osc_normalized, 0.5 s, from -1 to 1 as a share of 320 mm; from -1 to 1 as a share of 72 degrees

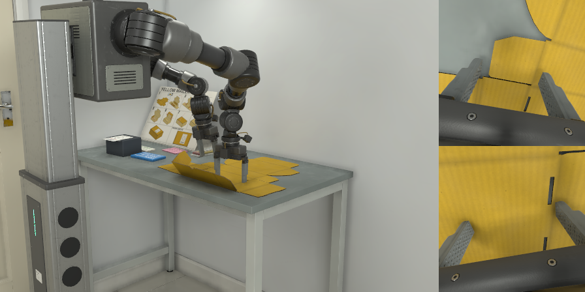R 532 -67 15, 0 0 -100, 23 -97 0, 110. L 616 164 46, 16 -5 -99, 7 -100 6, 76. Base. Camera -687 -1454 525, 63 75 -21, 77 -64 0

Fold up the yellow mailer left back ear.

[0.000, 0.000, 0.000, 0.000, 0.000, 0.000, -1.00, 0.002, 0.001, -0.004, 0.000, 0.000, 0.000, -0.38, 0.000, 0.000, 0.000]
